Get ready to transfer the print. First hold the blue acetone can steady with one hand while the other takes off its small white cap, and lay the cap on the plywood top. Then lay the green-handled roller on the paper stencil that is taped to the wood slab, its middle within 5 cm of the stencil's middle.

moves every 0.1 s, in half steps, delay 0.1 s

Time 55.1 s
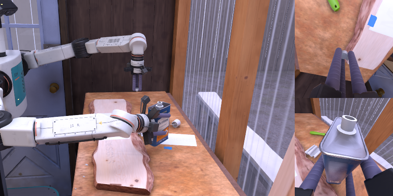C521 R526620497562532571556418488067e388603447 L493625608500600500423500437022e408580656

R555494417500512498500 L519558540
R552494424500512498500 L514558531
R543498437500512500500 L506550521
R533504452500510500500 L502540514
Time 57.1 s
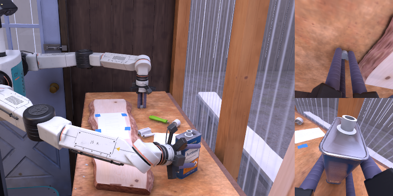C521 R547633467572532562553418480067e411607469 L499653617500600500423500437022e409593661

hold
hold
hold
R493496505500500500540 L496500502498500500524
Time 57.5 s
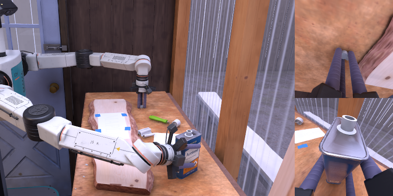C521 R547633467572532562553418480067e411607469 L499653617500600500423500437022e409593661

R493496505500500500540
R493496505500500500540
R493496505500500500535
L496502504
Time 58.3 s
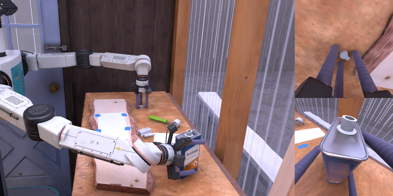C521 R547633467572532562554418480116e410607468 L499653617500600499423499437046e409593661

R450478469 L497450494500500498500
R435470455 L502432484497502494504
R424464448498500500500 L516432460492506485500
R420456455496498502500 L529448436489508477507
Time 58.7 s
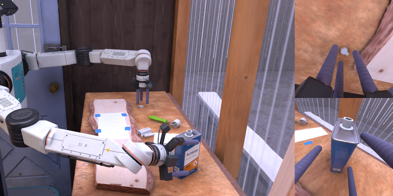C521 R536628459572532561553418480116e395605452 L500641614503600498422501437048e409587659

R428440484487496508500 L537466421487510473500
R442426521479492514496 L541478417485512472500
R453420550474492519500 L538484423485510472500
R461424563472492521492 L533486436487508475503
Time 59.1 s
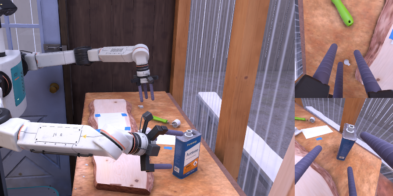C521 R522615457568544559560420491112e383597444 L509634597522597487418511443053e410589654

R466440574470492522500 L523490453490506481500
R471462582470492522491 L511494471494504487500
R476488593470492522500 L505496487
R479510599470492520490
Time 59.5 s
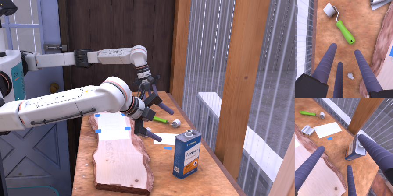C521 R516605474556566550571431511097e385590446 L513633588532593481418518446056e410590652

R483528601472492519500
R487540596476492517490 L496498502
R491548594478492517500
R492554589478494515490
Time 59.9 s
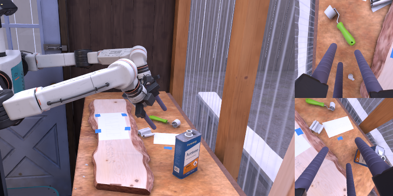C521 R513612495544581538579445528078e392586452 L514633587533593481418518446056e410591652

R492554591479496514500
R490554592479494514489e554496548
R490556588479494514500
R490560586479494514490
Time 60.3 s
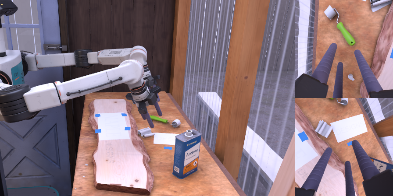C521 R511625515533591525583459539057e402584461 L514633587533593481418518446056e410591652

R489556578481496512500
R487550566485496510496
R487538548491498507500
R491522527494498503500
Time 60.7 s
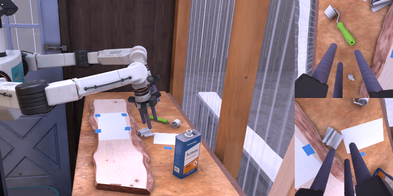C521 R509638530524596514584472546044e410583470 L514633587533593481418518446056e410591652

R493508513
R496500504500500500500
hold
hold
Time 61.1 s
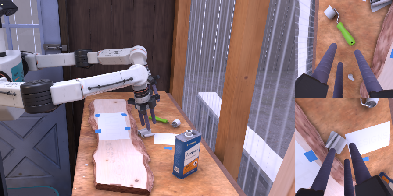C521 R509640533523597513584474547044e411583471 L514633587533593481418518446056e410591652

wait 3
R498496500 L498498502
hold
hold
R498498502
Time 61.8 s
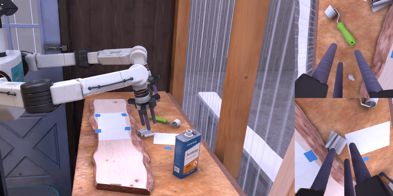C521 R509640532523597513584474547044e411583471 L514633587533593481418518446056e410591652

hold
R498500502498498500497
R498506504498496500500
R501516506498490500494
R503528508498484502500
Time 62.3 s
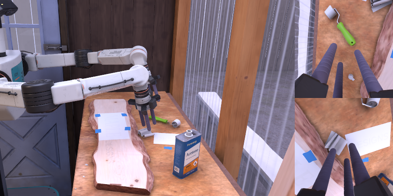C521 R509642533522597512583475550037e412584472 L514633587533593481418518446056e410591652

R501536508498486502500
R501540506500490502500
R498532504
R496520502
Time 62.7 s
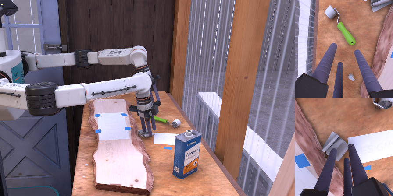C521 R510651534519597514579476557037e413587474 L514633587533593481418518446056e410591652

R496510502
R496504502500500498497
hold
R498504500498500500500
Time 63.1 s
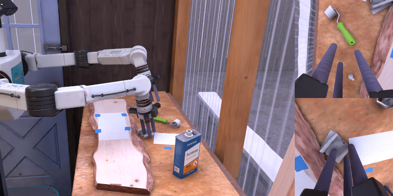C521 R510651534520597514579476557034e413587473 L514633587533593481418518446056e410591652

R500504500498500500490 L498498500
R500504500500500500490
R498502500500500500490
R498502500498500498490
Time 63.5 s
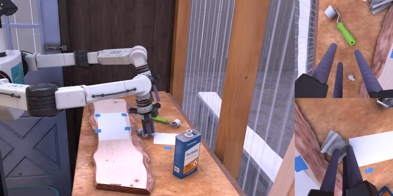C521 R510652534519597514579476557015e413587473 L514633587533593481418518446056e410590651

R498502500498500498493
R498502500500500500493 L496498502
R498500500500500500495
R498500500500500500495
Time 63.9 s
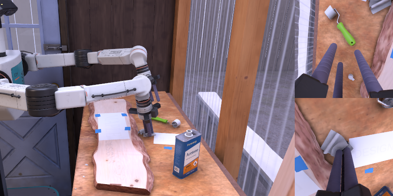C521 R510652534519597514579476557009e413587473 L514633587533593481418518446056e410590651

R498500500498500500495
hold
hold
hold
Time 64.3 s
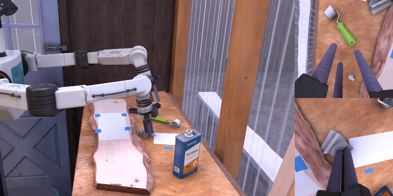C521 R510652534519597514579477557009e413587474 L514633587533593481418518446056e410591651

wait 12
R502490498
R503480492500502498500
R508470479500508498500
R512466464500514500500
R514478448500524500500
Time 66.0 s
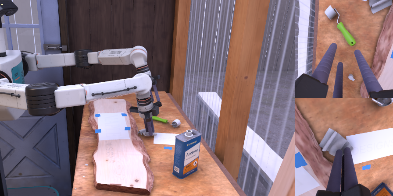C521 R512647530520597513581476554009e413585473 L514633587533593481418518446056e410590652

R515492440500530500500
R515498434500534500500e495510493
R515500436500534498500e499514494
R513504440500530498500
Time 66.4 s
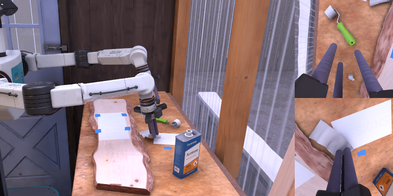C521 R516646517522597509591476534009e411586470 L514633587533593481418518446056e410590652

R510508445500524498500
R505516451498514498500
R501522460498506500500
R500520468
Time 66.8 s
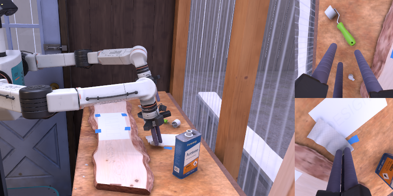C521 R518649505524597505595475520009e410588468 L514633587533593481418518446056e410590652

R499514478
R497504490
R496500498
hold
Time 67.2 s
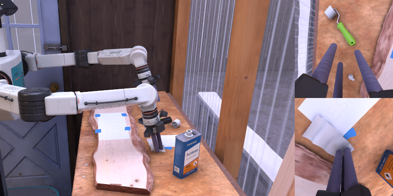C521 R519652501524597505595476519009e409589467 L514633587533593481418518446056e410590652

hold
R496500502500500500521
hold
hold
hold
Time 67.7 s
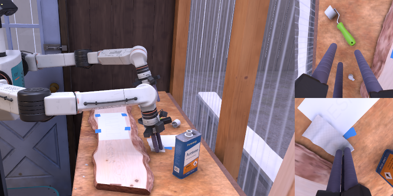C521 R519652500524597505595475519025e409589467 L514633587533593481418518446056e410590652

hold
hold
R496496502
R494486503
R492466501 L500498498498502498500
